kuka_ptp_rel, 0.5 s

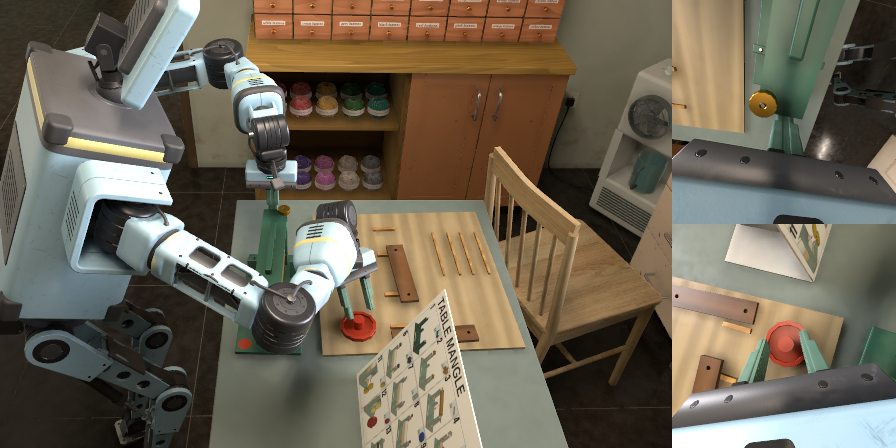R joints 91 55 -77 109 -127 109 133, 481 -381 72, 6 -50 -87, -99 -12 0, 43. L joints 121 -2 -92 94 -85 88 -19, 392 -97 165, 1 0 -100, -91 42 0, 0. Torso joints 419. Base. Camera 5 -1207 1128, 34 68 -65, 91 -42 4

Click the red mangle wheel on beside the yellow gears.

R: PTP_REL {A1 -2.59, A2 -0.86, A3 -1.06, A4 -1.80, A5 -2.40, A6 -2.74, A7 0.54}
